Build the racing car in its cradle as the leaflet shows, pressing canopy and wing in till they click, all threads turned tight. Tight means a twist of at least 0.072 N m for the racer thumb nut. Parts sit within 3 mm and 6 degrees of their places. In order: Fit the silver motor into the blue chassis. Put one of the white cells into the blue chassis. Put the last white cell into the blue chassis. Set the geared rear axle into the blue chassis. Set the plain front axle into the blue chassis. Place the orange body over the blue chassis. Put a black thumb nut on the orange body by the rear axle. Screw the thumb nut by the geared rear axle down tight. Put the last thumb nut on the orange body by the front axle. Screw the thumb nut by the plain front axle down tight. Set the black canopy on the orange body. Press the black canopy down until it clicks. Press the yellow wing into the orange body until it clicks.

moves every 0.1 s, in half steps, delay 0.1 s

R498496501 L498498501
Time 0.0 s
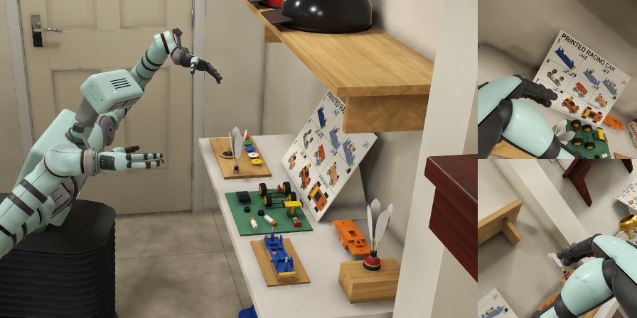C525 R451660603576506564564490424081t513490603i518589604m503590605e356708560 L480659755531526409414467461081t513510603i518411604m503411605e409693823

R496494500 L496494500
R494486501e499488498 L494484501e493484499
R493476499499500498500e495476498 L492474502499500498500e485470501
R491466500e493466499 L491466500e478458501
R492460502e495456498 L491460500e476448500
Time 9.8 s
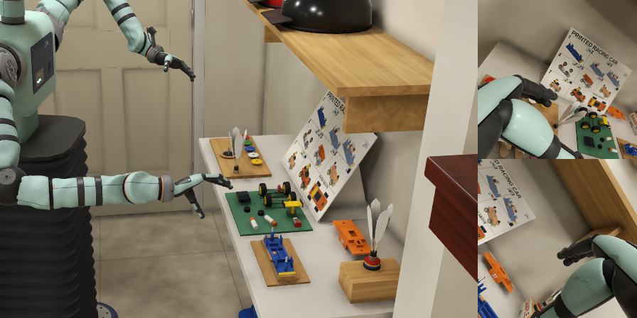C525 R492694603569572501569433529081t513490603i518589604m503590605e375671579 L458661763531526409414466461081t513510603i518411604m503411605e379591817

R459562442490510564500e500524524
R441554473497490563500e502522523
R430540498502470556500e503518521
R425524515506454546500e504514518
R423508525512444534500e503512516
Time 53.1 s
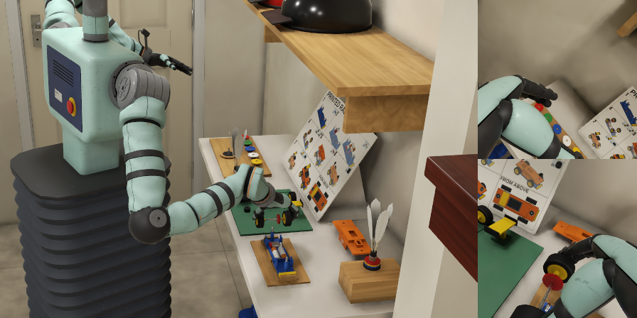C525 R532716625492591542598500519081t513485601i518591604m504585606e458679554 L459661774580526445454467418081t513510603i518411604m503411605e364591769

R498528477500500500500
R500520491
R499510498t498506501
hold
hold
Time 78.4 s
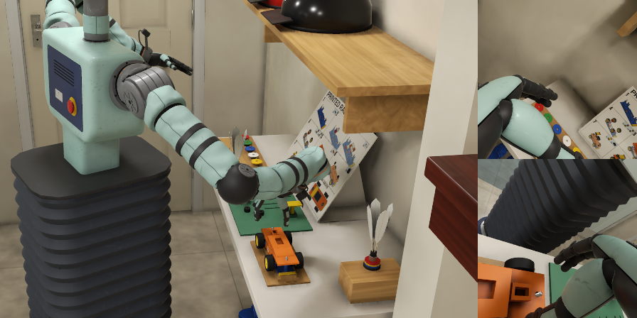C525 R530716625502600499410502544066t513500605i518579605m503578605e504660565 L460661774580526445454467418081t513510603i518411604m503411605e364590769

R485500553502556499500e473532499
R485502553502558499500e473530499
R485502552503558501500e473530499
R485502552502556499500e472530502
R483502552502556499500
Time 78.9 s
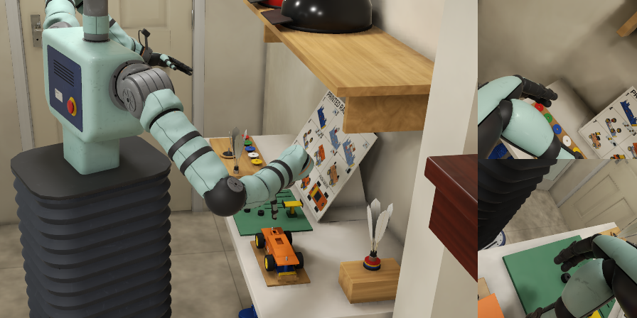C525 R526717640501600499446501584066t513500605i518579605m503578605e498668564 L460661774580526445454467418081t513510603i518411604m503411605e364591769

R483502552502558499500
R483502552502558499500
R483502552502556499500e471542523
R485504552502556499500e466548531
R485506549502552499500e464548537
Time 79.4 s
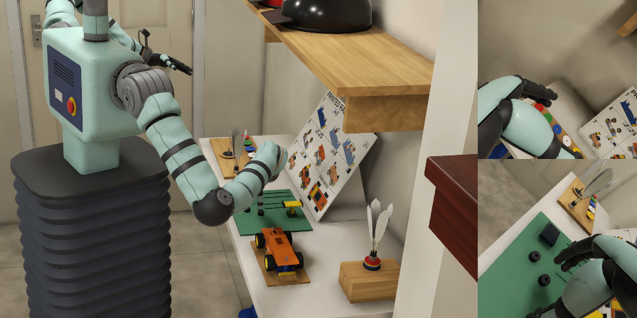C525 R522718655500600499496501600066t513500605i518579605m503578605e491676568 L459661774580526445454467417081t513510603i518411604m503411605e364590769

R487510542502546499500
R489520529501532497500
R494524516499518498500
R496516506499508498500
hold
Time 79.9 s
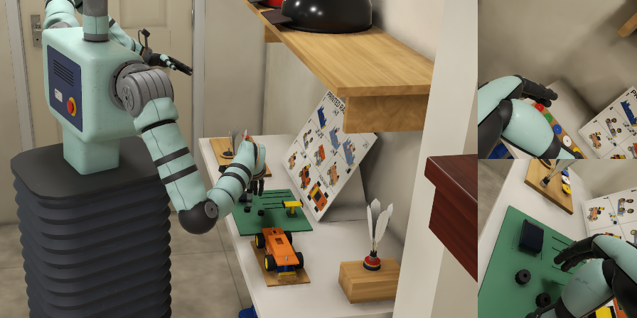C525 R519723665500600500531500595066t513500605i518579605m503578605e483687576 L459661774580526445454466418081t513510603i518411604m503411605e364591769

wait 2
Ri500501500
Rt500497500i499503500m500489498
Rt500494500i497507500m501470486
Rt500491499i496508499m501461467
Rt500493498i496506498m501472462
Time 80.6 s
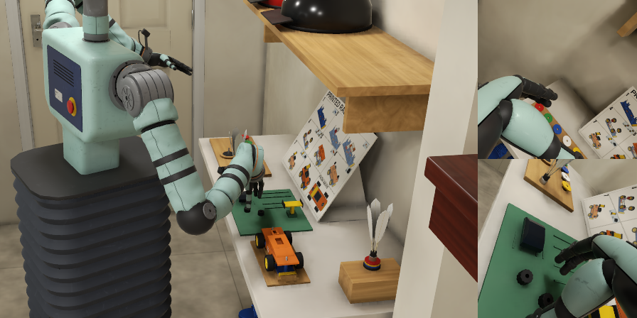C525 R519723665501600499532500595064t513497605i517583605m504565602e482687577 L459661774580526445454466418081t513510603i518411604m503411605e364591769

Rm501488473
hold
Rm501499496
Rt500499500m500500498
hold
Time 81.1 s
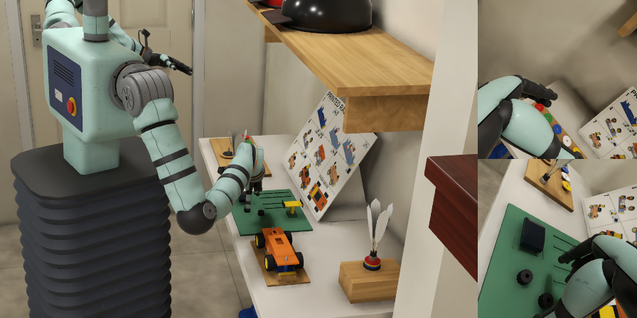C525 R519723665501600499532500595059t513490603i513585605m505537563e482687577 L459661774580526445454466418081t513510603i518411604m503411605e364591769

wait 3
R495504503501502502500t500508501i500496500
R490512507t500512497i500491494
R488516508t500515492i500490491
R488516508t500513487i500492488
R490518507t500511489i500492489
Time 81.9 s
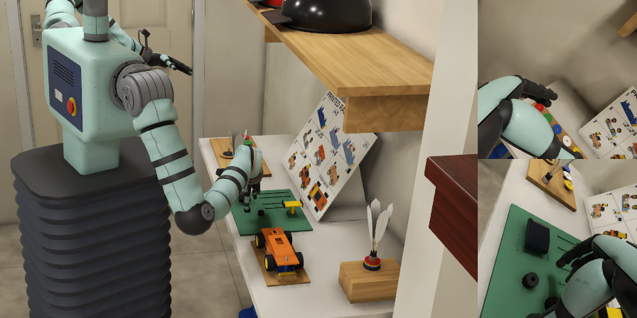C525 R517726666500600500533500594041t513502601i513574602m505537562e480688578 L459661774580526445454466418081t513510603i518411604m503411605e364591769

R492518506t500511494i500490494
R493520503t501509498i501490497
R495520503t500504499i500497499
R496518500t500499500i500498500
R497514499t500501500i500498500
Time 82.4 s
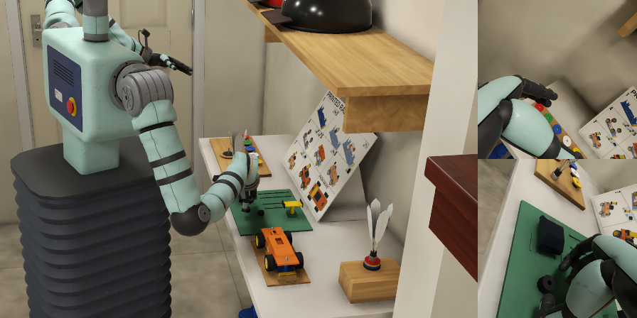C525 R516732668500600500533500594020t514517591i514562591m505537562e478690580 L459661774580526445454466418081t513510603i518411604m503411605e364591769

R499510498
R499504498t500500499
R499500498t500505498i501493498m500500498
Rt500501500i500499500m501500500
Rt501505500i501496499m500500499
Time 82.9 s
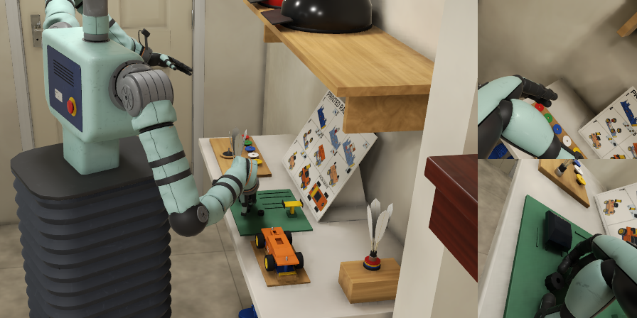C525 R515735668500600500533500594018t513518590i514559591m505537562e477691580 L459661774580526445454466418081t513510603i518411604m503411605e364591769

Rt500499501i499503501m500500501
Rt500501501i500498501
Rt500503500i500496501
R499498498500502500500t501504500
Rt501504500i501495500
Rt501503500i501495500
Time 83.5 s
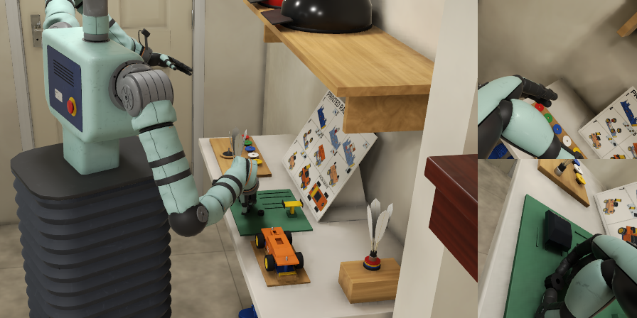C525 R515735668500600500534500594010t514523591i515554592m505537562e477691581 L459661774580526445454466418081t513510603i518411604m503411605e364591769

Ri500497500
Rt500500499i500498499
Rt500503498i501496497m500500498
R500494496t500505497i501495496m500500497
R503480488502504499500
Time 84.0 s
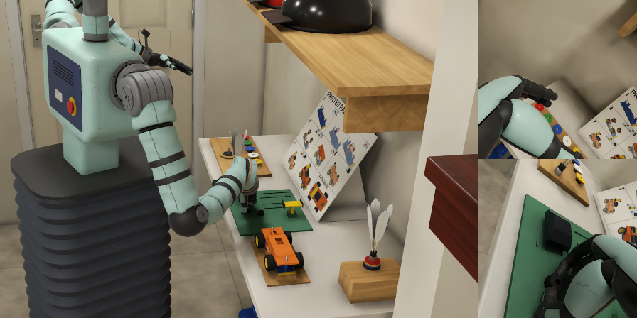C525 R515735668500600500534500594007t515524590i515551591m505537561e477691581 L459661774580526445454466418081t513510603i518411604m503411605e364591769

R508466474502510499500t501506498i501494498m500500497
R515460448501518502500
R525458426501528502500m500500497e476486454
R530458413500534500500e467484449
R533458405499536498500e469480448
